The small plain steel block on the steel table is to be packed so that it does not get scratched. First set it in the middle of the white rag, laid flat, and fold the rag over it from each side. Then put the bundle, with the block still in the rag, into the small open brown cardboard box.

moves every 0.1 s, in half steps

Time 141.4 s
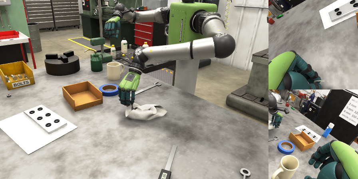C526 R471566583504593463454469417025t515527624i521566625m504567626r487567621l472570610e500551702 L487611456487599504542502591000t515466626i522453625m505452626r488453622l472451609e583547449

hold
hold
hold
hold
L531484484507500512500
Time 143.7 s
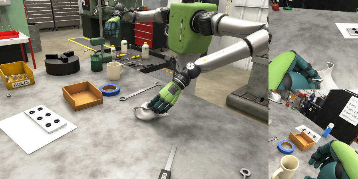C526 R471566583504593463454469417025t515527624i521566625m504567626r487567621l472570610e500551702 L517610442444579524542501591000t515462624i522448626m504449625r487446623l470444610e631538454

Lt500520501i499477500m500477500r500483500l501483500
Lt500513500r501491499l501491499
Lt500505500i499494499r501494499l501494499
Ll501496499
hold
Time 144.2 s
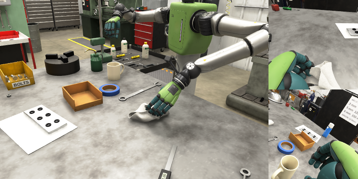C526 R471566583504593463454469417025t515527624i521566625m504567626r487567621l472570610e500551702 L517610442444579524542501591040t515481624i521426625m504426625r487426622l472424609e631538454

hold
hold
hold
hold
L514480491t500505500i500494500m500495500r500495500l500495500
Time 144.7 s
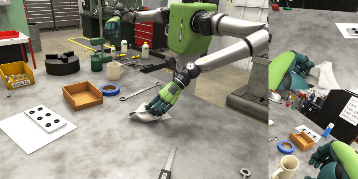C526 R471566583504593463454469417025t515527624i521566625m504567626r487567621l472570610e500551702 L517609442445580525542501591040t515481624i521426625m504425625r487425622l472423609e631538454

L525462485500502500500t500511500i500489500m500489500r500489500l500489500e539490518
L523462487498512500500t500515500i500485500m500485500r500485500l501488500
L514470491496526500500t500517500i500483500m500483500r500483500l501488498
L508476494494532500500t500518500i500483500m500483500r500486500l500489496
L506476494494532500500t500514499i500490500m500486499r500487500l500490496
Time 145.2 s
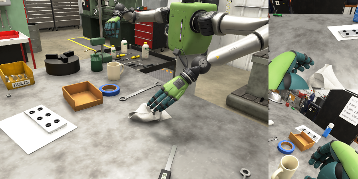C526 R471566583504593463454469417025t515527624i521566625m504567626r487567621l472570610e500551702 L522600439450581532558504581091t515506625i521400626m504401626r487401622l473405607e638533457

L502480496494530500500i500494499l500492496e488462499
L498484496494528500500m500497500l499494497e486468497
L498486498494526500500e492490498
L494484498492528500500
L490486501492534500500
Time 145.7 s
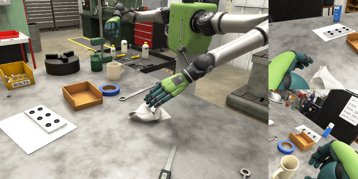C526 R471566583504593463454469417025t515527624i521566625m504567626r487567621l472570610e500551702 L521596439460583539577508563096t515510623i521396625m504396625r487396622l472397603e636529457

L488490503492538500500
L488494503492538500500
L488496503492536500500
L486496503492536500500
L486498503492536498500
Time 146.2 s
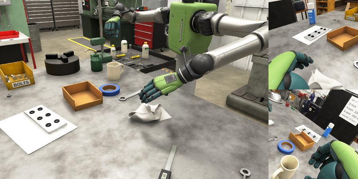C526 R471566583504593463454469417025t515527624i521566625m504567626r487567621l472570610e500551702 L518595439474586544594512532096t515510623i521396625m504396625r487396622l472397603e630536454

L484500503490536499500
L484500503492536500500
L482500503492536500500
L482500503492536500500
L482502505492536500500
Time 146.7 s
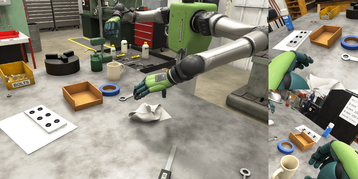C526 R471566583504593463454469417025t515527624i521566625m504567626r487567621l472570610e500551702 L515595440490590543599512498096t515510623i521396625m504396625r487396622l472397603e619541450

L482502505492536498500
L482502505492536498500
L484502505492534500500
L484500505492534500500
L482500505492536498500
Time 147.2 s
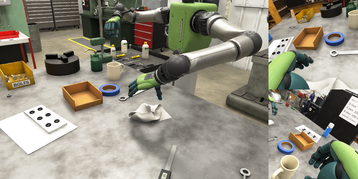C526 R471566583504593463454469417025t515527624i521566625m504567626r487567621l472570610e500551702 L511595441504593538593511464096t515510623i521396625m504396625r487396622l472397603e605545448

L482500505492534498500
L488502503494522500500
L498500500498508500500
hold
hold
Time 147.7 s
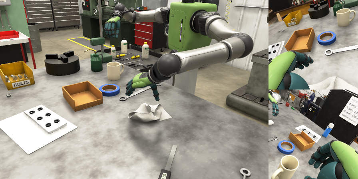C526 R471566583504593463454469417025t515527624i521566625m504567626r487567621l472570610e500551702 L509596442509594534587509452096t515510623i521396625m504396625r487396622l472397603e598547448

L508502502496490500500t500495501i500504501m500502500r500501500l500502501
L516502501490480501500t500489501i500510501m500507500r500507500l501506503
L522502501490476499500t500486501i500513501m500512500r500511500l501508504
L520502503490478499500t500488500i500510500m500512500r500511500
L520502503490478499500t500490500i500509499m500512500r500511500l500508503
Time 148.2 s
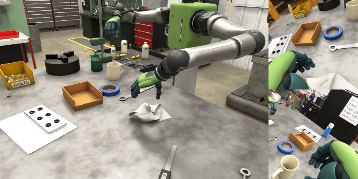C526 R471566583504593463454469417025t515527624i521566625m504567626r487567621l472570610e500551702 L513596442505596527594505467069t515494625i521411626m504409625r487408622l473405607e608544448

L522502501490476501500t500489500i500509500m500512500r500511500l500510502
L520502501490476501500t500488500i500510500m500512500r500511500l500510501
L520502503490478499500t500490500i500511500m500512500r500511500l500512500
L520502503488478499500t501491499i500505499m500502499r500507500l500507500
L520504501488478499500t500502500i500502500m500502500r500502500l500502500
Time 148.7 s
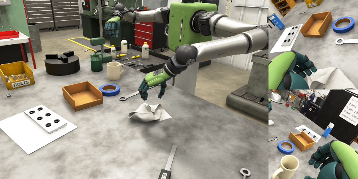C526 R471566583504593463454469417025t515527624i521566625m504567626r487567621l472570610e500551702 L519597442500599517599502488040t515479624i521425625m504423625r487423622l473422609e621540451

L518506501490478499500t500501500i500501500r500503500l500503500
L518508501490476501500t501485497i500510499m500507499
L520510503490476501500t500498500i500502500m500502500
L520512503490478499500t500490498i500505499m500504499
L520516503490478499500t499507501i500496500m500499500
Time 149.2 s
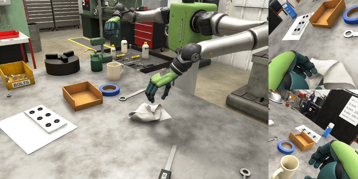C526 R471566583504593463454469417025t515527624i521566625m504567626r487567621l472570610e500551702 L524600442499600507600501510028t515472623i521430625m504428625r487426622l473424609e629536453

L520520503488478499500
L520522505488478499500m500498501e520498509
L518522505490478501500
hold
L504504500498496500500
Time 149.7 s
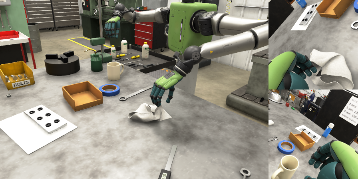C526 R471566583504593463454469417025t515527624i521566625m504567626r487567621l472570610e500551702 L528604443498600499597502526038t515479624i521427625m504426626r487426622l473424609e634535455

hold
hold
L502514504486504497500t500497500i500502500m500503499r500504500l500503500
L503526510474510493500i500504500m500504499l500504500
L503530512470512492500t500499500i500501500m500501500
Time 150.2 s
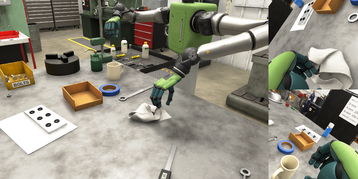C526 R471566583504593463454469417025t515527624i521566625m504567626r487567621l472570610e500551702 L528608443501599486598502521032t515477624i521429625m504429625r487429622l473427609e633535455

L502530508472510493500t501489498i500504500m500502500
L502530506482506497500t500499500i500501500
L502530504t501491498i500504499m500503499
L500530502t500504501i500500501m500501500
L500528500i500499501
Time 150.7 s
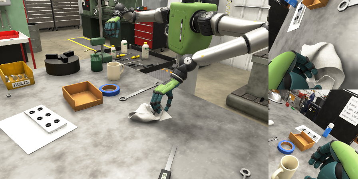C526 R471566583504593463454469417025t515527624i521566625m504567626r487567621l472570610e500551702 L529616444503597476598502517025t515472624i521431625m504431625r487430622l473428609e630537454

L500518500m500499501
hold
L500500500
hold
Lt500497500i500504500m500503500r500504500l500503500
Lt500495500i500506500m500505500r500506500l500505500
Lt500495500i500506500m500505500r500506500l500505500
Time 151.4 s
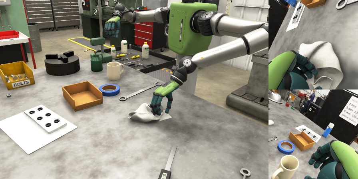C526 R471566583504593463454469417025t515527624i521566625m504567626r487567621l472570610e500551702 L529617444503597476598502517024t515473624i521434626m504433625r487433622l472431609e629537453

Lt500496500i500506500m500505500r500506500l500505500
Lt500496500i500506500m500505500r500506500l500505500
Lt500496500i500507500m500505500r500506500l500505500
Lt500496500i500507500m500506500r500506499l500505500
Lt500496500i500507500m500506500r500506499l500505500
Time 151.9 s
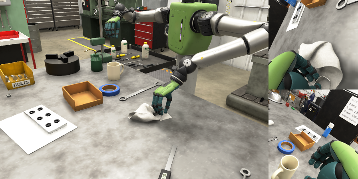C526 R471566583504593463454469417025t515527624i521566625m504567626r487567621l472570610e500551702 L529617444503597476598502517009t516466624i521444626m504441626r487443622l472439609e629537453

Lt499496500i500507499m500506500r500506500l500505500
Lt499495500i500508498m500506500r500505500l500505500
Lt500495500m500506500r500505500l500505500
Lt500494499m500507499r500505500l500505500
Lt500496499i500503499m500503499l500506500
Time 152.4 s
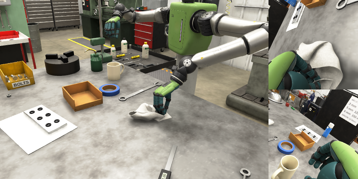C526 R471566583504593463454469417025t515527624i521566625m504567626r487567621l472570610e500551702 L529617444503597476598502517000t515464625i521450626m503448627r487451622l472447609e629537453

Lt501488496i499507497m501504497
Lt502482494i499510496m501506497l501502500
Lt502478492i498511495m501507496
hold
Li499510496
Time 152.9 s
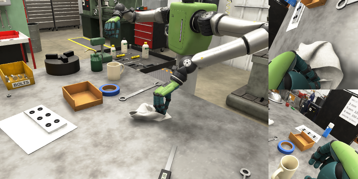C526 R471566583504593463454469417025t515527624i521566625m504567626r487567621l472570610e500551702 L529617444503597476598502517000t515462625i520451625m504449626r487453622l473451609e629537453

hold
hold
hold
hold
hold
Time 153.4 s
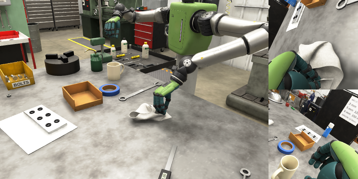C526 R471566583504593463454469417025t515527624i521566625m504567626r487567621l472570610e500551702 L529617444503597476598502517000t516462625i522451625m504449626r487453622l473451609e629537453

hold
L492484498500500492500
L482468497499500484500
L478462499499500482500
L482462499499500482500
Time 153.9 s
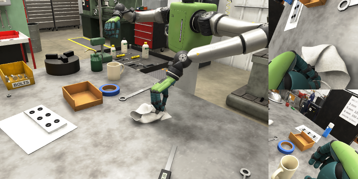C526 R471566583504593463454469417025t515527624i521566625m504567626r487567621l472570610e500551702 L526612444511596475598493517000t516461625i522451625m504450625r487453622l473451609e625539452

L488476499
hold
hold
hold
hold
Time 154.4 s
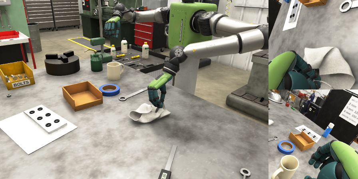C526 R471566583504593463454469417025t515527624i521566625m504567626r487567621l472570610e500551702 L525609443516596475598489517000t516461625i522451625m504450625r487453622l473451609e623540451

hold
hold
hold
L480492499499500484500
L460486496498500470500
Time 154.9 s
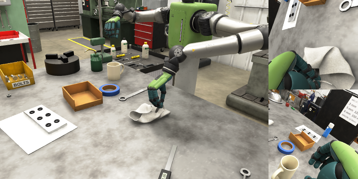C526 R471566583504593463454469417025t515527624i521566625m504567626r487567621l472570610e500551702 L524608443520595475597484518000t516461625i522451625m504450625r487453622l473451609e620541450

L446486499498502464500
L450490501498502462500
L452498503498500464500
L450506503496500466500
L456516504497500472500
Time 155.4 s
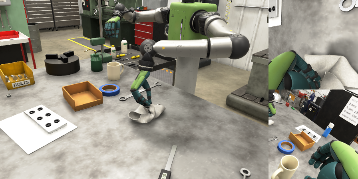C526 R471566583504593463454469417025t515527624i521566625m504567626r487567621l472570610e500551702 L511607443550583474587454517000t515461625i522450625m504450625r487453622l473451609e591549448

L466520506499500480500e428508510
L482514503499500488500
L492504500
hold
hold
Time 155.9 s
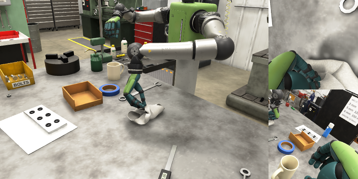C526 R471566583504593463454469417025t515527624i521566625m504567626r487567621l472570610e500551702 L507609444558577474582445518000t515460625i522450625m504450625r487453622l473451609e582550450

Lt502482493r500499500
Lt501490496i498504498m500499499r499494501l498495501
Lt500505499i499489501m500487500r500487501l498488501
Lt500516500i500482501m500481501r499479500l500477500
Lt501519501i499481500m500482500r500484500
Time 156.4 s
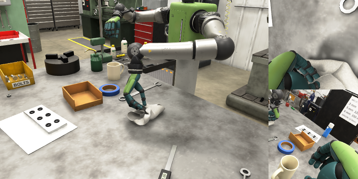C526 R471566583504593463454469417025t515527624i521566625m504567626r487567621l472570610e500551702 L507609444558577474582445518011t515465624i521441626m504438625r487440622l471438610e582550450

Lt500513501i500488499m500490500r501491499l501489499
Lt500505500r501495499l501496499
hold
hold
hold
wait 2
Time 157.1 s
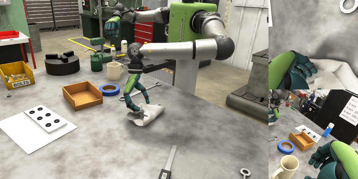C526 R471566583504593463454469417025t515527624i521566625m504567626r487567621l472570610e500551702 L507609444558577474582445518034t515478624i521429625m504428625r487429621l473426609e582550450

L486480503t500505500i500495500m500495500r500494500l500495500
L474462503500502502500t500511500i500489500m500489500r500489500l500489500
L478458503508508508500t500515500i500485500m500485500r500485500l500485500
L494468500519512513500t500517500i500483500m500483500r500483500l500486498
L504470498525514517500t500518500i500483500m500483500r500483500l500488496
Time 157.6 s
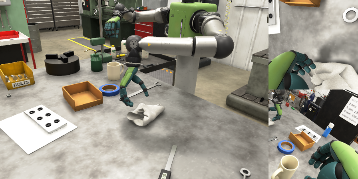C526 R471566583504593463454469417025t515527624i521566625m504567626r487567621l472570610e500551702 L503602444552582476585449510066t515493625i521412626m504412626r487412622l472409609e582548450

L506472500525516517500t500515500i500485500m500486500r500485500l500491496
L510476497525518517500l499490496
L512480495525518519500
L514486495527516519500t500501500
L512490495527516517500
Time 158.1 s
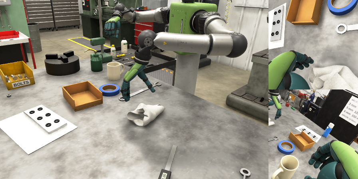C526 R471566583504593463454469417025t515527624i521566625m504567626r487567621l472570610e500551702 L505596444534593490592465485095t515508624i522397625m504398626r487397622l472399604e593547448

L512494495525516517500
L514496495525516519500
L516498493527516519500
L516498493527516517500
L514498493525516517500
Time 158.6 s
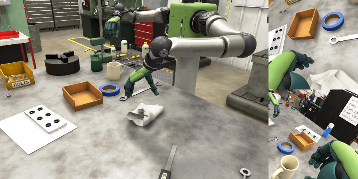C526 R471566583504593463454469417025t515527624i521566625m504567626r487567621l472570610e500551702 L508595444518598509592486464096t515509624i522397625m504398626r487397622l472398604e601547448

L516500493525516519500
L516500491525516519500
L514500493525516517500
L508498498
L502500500504502502500
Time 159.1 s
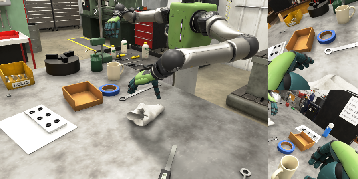C526 R471566583504593463454469417025t515527624i521566625m504567626r487567621l472570610e500551702 L511594443506596527587508451096t515509624i522397625m504398626r487397622l472398604e603548448

L500500500
hold
L500502498500500500500t500497500i499503500m500502499r500503500
L494502492496500502500t500492500i499509500m500507499r500508500l500504502
L489504485492498502500t500488500i500512500m500512500r500512500l501506503
L487504483490498503500i500511500m500513501r500512500l501506503
